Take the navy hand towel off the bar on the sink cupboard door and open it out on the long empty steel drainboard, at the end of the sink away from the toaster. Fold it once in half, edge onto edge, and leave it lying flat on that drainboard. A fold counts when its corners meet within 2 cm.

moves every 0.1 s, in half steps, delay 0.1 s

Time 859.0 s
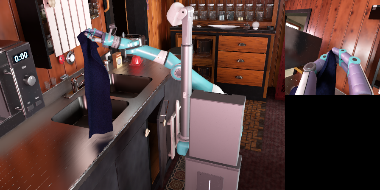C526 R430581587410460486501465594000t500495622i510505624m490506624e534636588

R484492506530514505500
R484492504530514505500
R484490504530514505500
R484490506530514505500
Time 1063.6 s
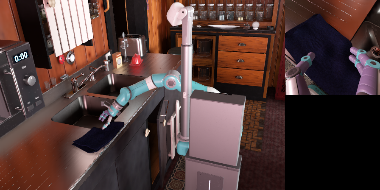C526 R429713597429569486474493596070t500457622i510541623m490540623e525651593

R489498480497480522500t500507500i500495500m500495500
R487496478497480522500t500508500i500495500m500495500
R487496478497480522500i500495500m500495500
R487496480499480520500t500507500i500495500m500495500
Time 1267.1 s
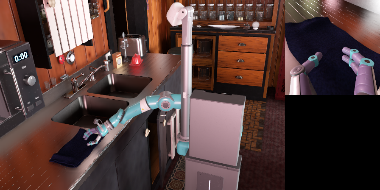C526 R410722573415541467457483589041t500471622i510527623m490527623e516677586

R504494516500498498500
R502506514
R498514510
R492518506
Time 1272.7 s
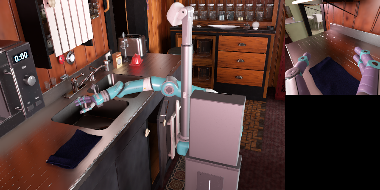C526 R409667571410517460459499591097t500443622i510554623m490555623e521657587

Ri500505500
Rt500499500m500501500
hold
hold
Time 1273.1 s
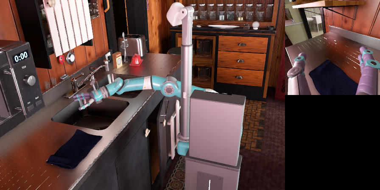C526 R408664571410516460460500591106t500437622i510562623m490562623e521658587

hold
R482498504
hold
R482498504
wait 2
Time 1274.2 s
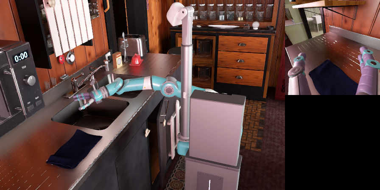C526 R408664571410516460460500591106t500437622i510562623m490562623e521658587

done
